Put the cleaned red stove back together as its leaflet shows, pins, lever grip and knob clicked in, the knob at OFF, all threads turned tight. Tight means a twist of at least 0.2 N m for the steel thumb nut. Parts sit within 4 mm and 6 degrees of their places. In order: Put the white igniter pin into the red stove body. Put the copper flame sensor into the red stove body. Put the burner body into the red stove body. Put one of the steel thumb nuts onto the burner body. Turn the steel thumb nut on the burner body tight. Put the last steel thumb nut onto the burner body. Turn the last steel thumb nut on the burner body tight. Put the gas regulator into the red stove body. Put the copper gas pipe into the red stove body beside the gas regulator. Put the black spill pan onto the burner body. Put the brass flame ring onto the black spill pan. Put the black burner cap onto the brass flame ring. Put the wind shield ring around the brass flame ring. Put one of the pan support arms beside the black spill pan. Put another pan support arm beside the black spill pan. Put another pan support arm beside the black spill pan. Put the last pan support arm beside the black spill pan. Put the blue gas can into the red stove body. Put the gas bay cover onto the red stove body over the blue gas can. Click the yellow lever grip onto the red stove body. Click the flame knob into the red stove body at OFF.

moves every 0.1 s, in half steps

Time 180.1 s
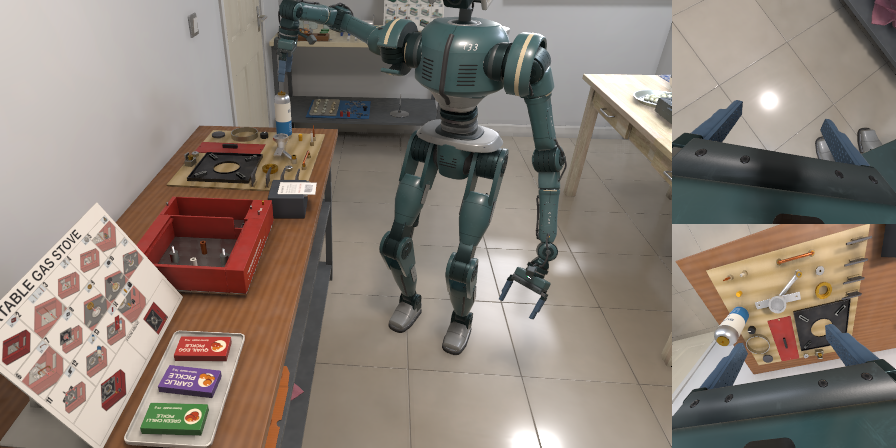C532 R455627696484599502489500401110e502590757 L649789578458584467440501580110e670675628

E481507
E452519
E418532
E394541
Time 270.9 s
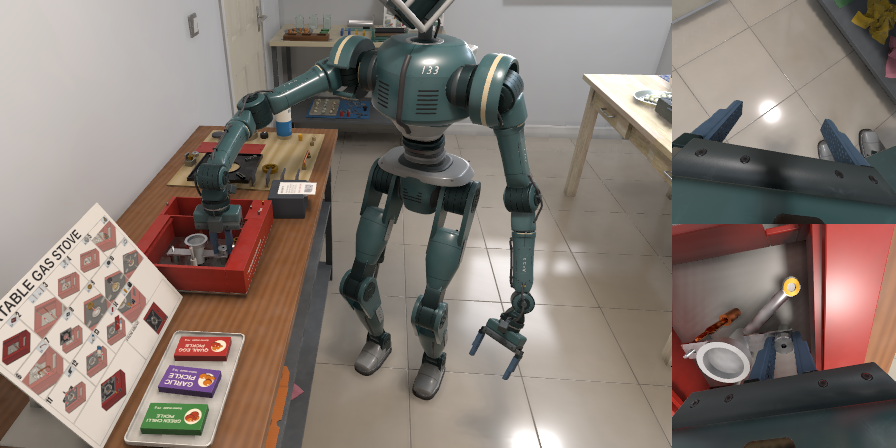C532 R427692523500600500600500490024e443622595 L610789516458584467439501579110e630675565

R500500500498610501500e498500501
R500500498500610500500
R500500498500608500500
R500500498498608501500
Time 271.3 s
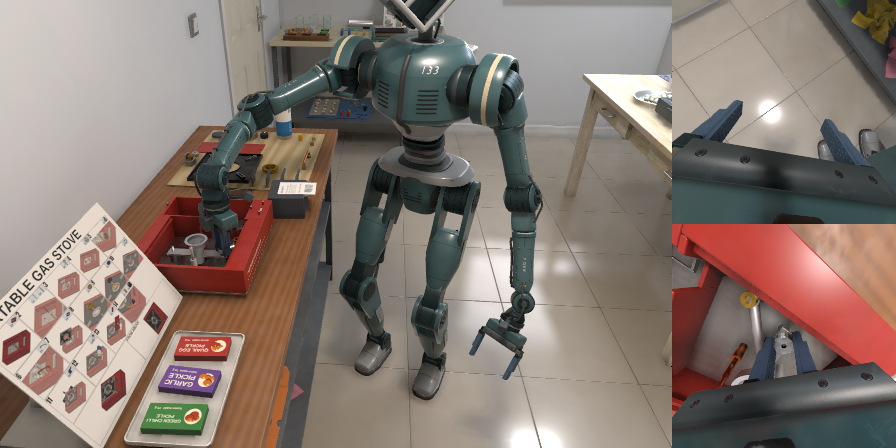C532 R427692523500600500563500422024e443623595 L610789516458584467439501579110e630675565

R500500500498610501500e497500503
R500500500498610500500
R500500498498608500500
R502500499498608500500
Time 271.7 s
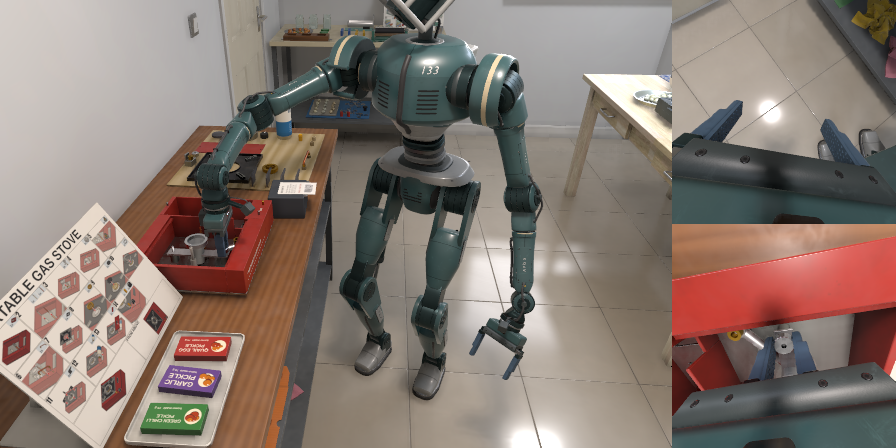C532 R427692523500600500489500401024e443623596 L610789516458584467439501579110e630675565

R502500499498610500500
R500500498498610501500e500502502
R500500498498610501500
R500502498498608501500
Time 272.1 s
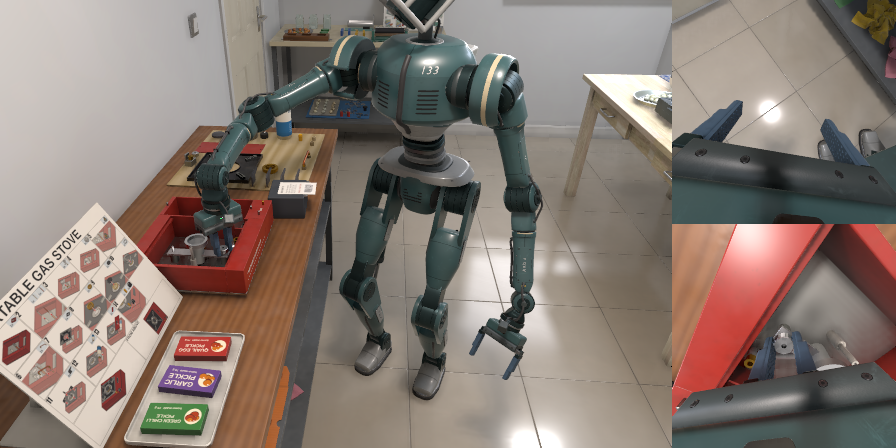C532 R427692523500600501422500438024e444624595 L610789516458584467439501579110e630675565

R500502498498602501500
R500500498498566501500
hold
hold
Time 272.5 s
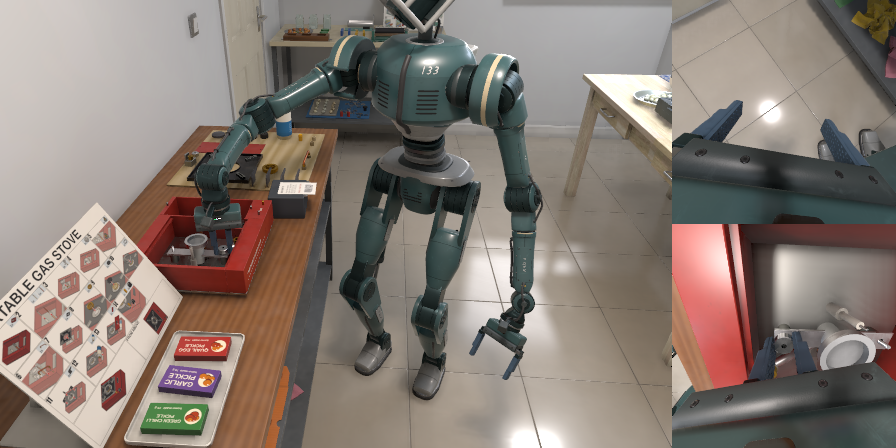C532 R427692523500600501402500482024e444626596 L610789516458584467439501579110e630675565

hold
R500500498498500501510
hold
hold
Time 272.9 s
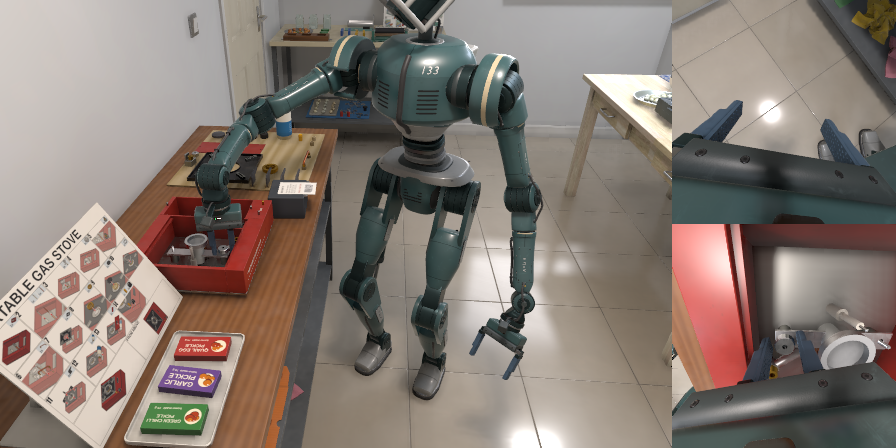C532 R427692523500600500402500483034e444626596 L610789516458584467439501579110e630675565

hold
R500502502500476500500
R500502502500434500500e496494499
R500500500502402500500
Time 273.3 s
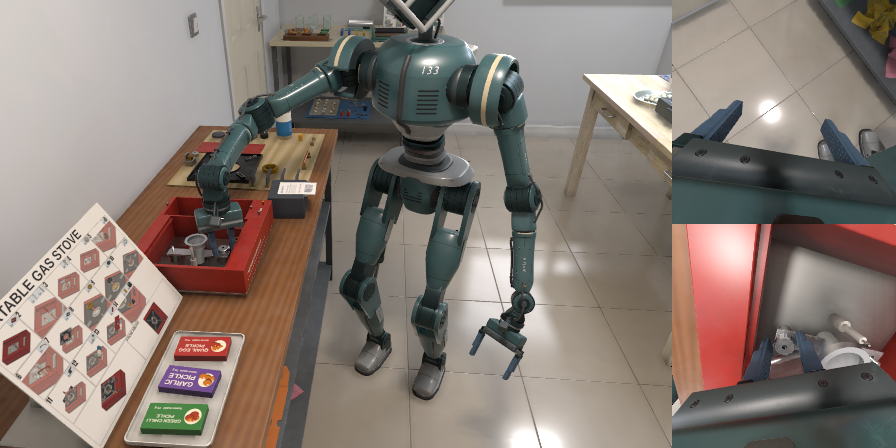C532 R427692523500600499411500454034e444625596 L610789516458584467439501579110e630675565

R500498500502392500500
R500500498500392500500
R500500500500392500500e496490501
R500500500502390500500
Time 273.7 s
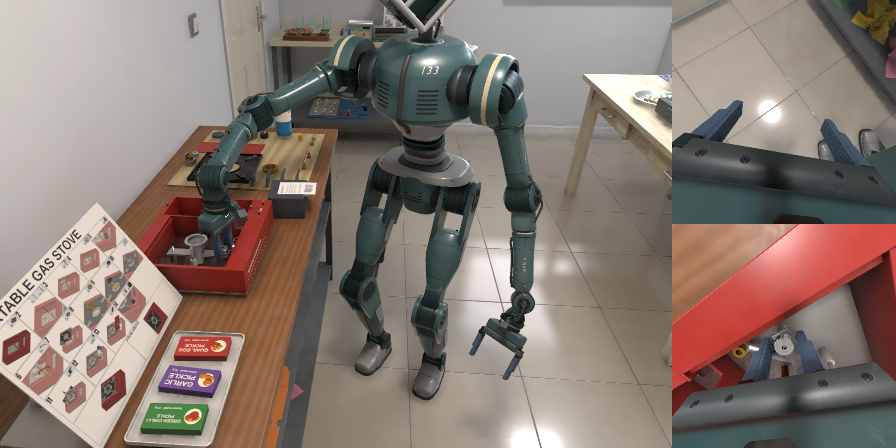C532 R427692523499600499470499405034e443624596 L610789516458584467439501579110e630675565

R500498500502390500500
R500500500502392499500
R500500500500392498500
R500500500500390500500
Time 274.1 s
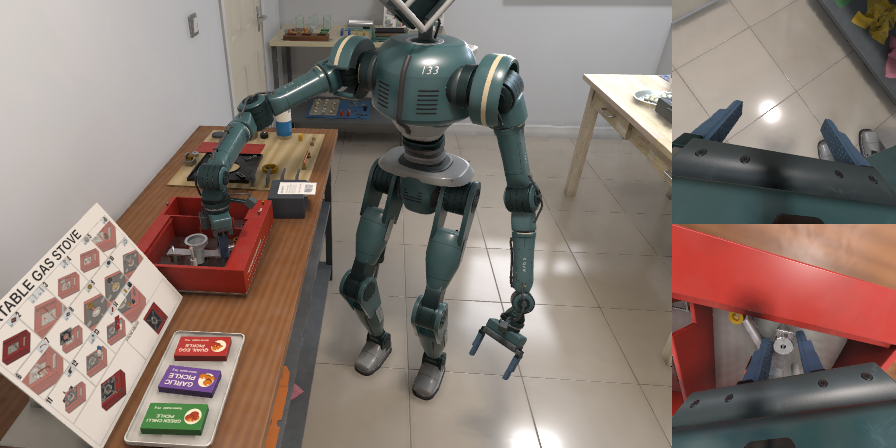C532 R427692523500600499547499412034e443623596 L610789516458584467439501579110e630675565

R500500500502390500500e500490502
R500500500502392500500
R500500498500392500500
R500502500500392500500
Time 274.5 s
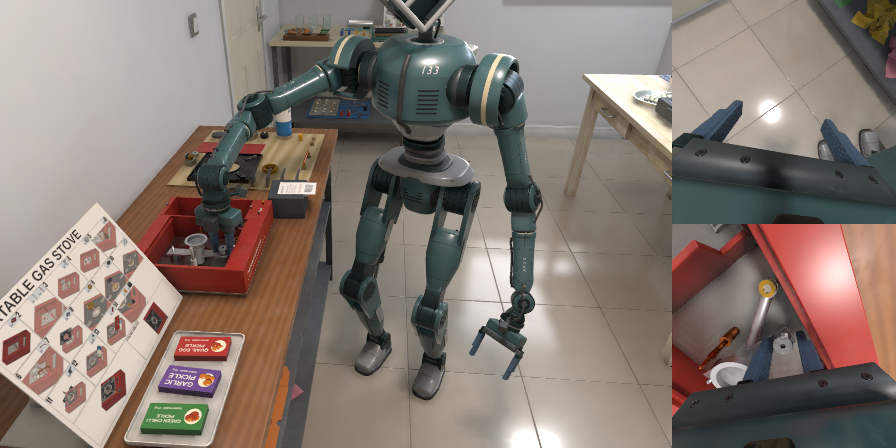C532 R427692523500600500592500461034e443622596 L610789516458584467439501579110e630675565

R500500502502390500500
R500500500502390500500e499490496
R500500500500392500500
R500500500500392500500
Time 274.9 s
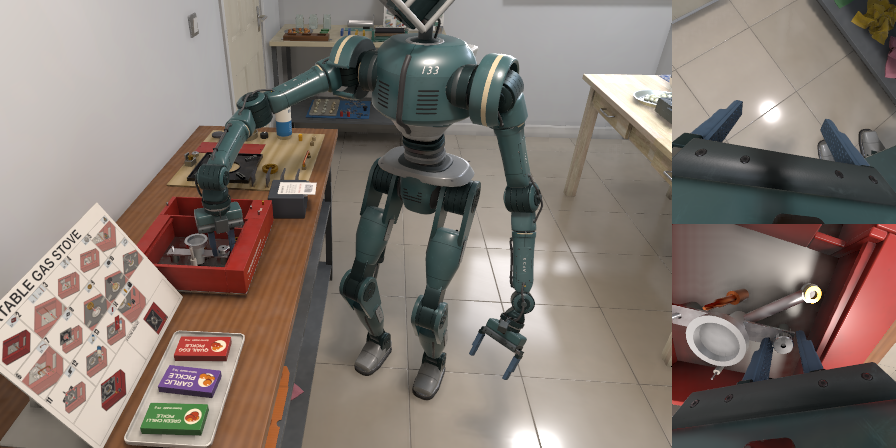C532 R427692523500600499588500547034e443621595 L610789516458584467439501579110e630675565

R500500500500390500500
R500500500502390500500
R500500500502392500500
R500500500500392500500e498494500
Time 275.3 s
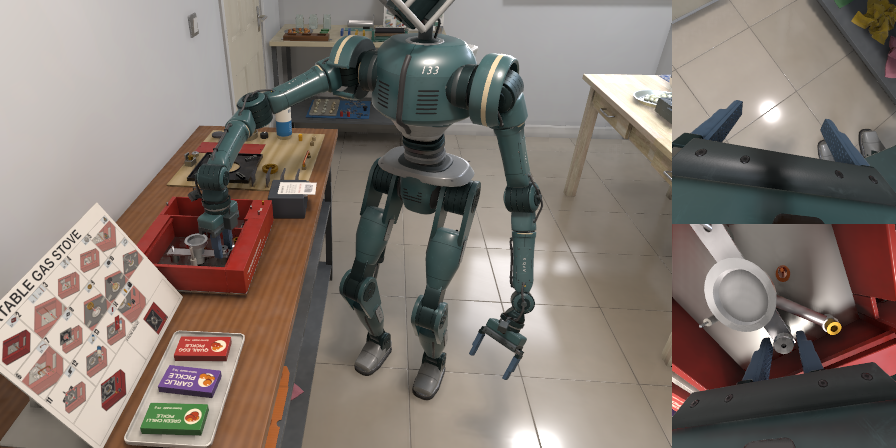C532 R427692523500600500528500596034e443621595 L610789516458584467439501579110e630675565

R500500500500390500500
R498498500500392500500
R500500500502392500500
R500500500502414500500
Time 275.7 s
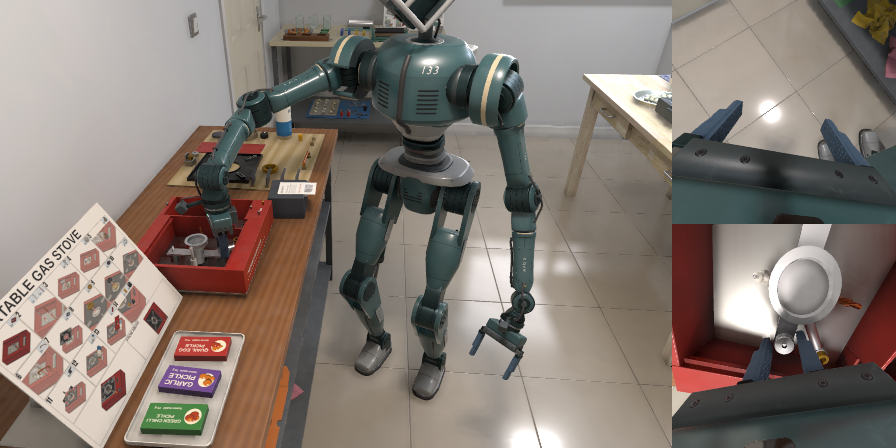C532 R427692523500600500453500588034e443621595 L610789516458584467439501579110e630675565

R500500500500456500500
R500500500
hold
hold
R500500500500500500466
